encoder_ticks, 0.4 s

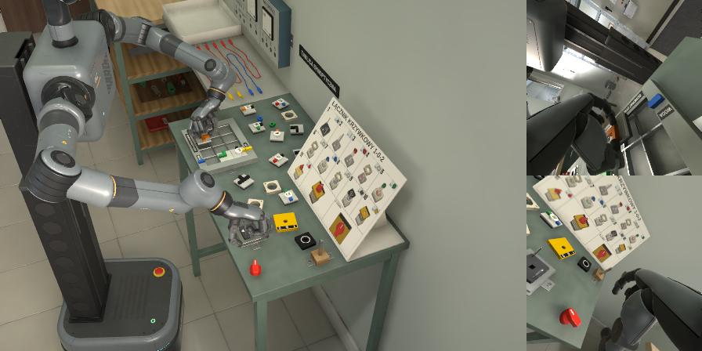R joints 41 101 -76 121 17 -34 66, 541 -402 142, 17 -31 -93, 97 22 10, 39, tips 17 8 116, 27 84 117, 6 44 75, -13 40 67. L joints 17 60 -35 114 107 -80 -118, 387 158 45, 14 -41 -90, 85 52 -11, 12, tips 17 -26 108, 26 -65 109, 6 -45 64, -13 -42 56. Torso joints 769. Camera 539 -1415 1292, 2 74 -67, 100 -4 -1
2515,3197,1186,3430,2241,1665,2798,39,17,8,116,27,84,117,6,44,75,-13,40,67,2239,2734,1654,3346,3267,1133,700,12,17,-26,108,26,-65,109,6,-45,64,-13,-42,56,769

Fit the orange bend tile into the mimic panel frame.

2515,3197,1186,3430,2241,1665,2798,39,17,8,116,27,84,117,6,44,74,-13,40,66,2235,2721,1640,3330,3246,1142,686,0,17,-31,106,25,-59,106,6,-45,64,-13,-42,56,769
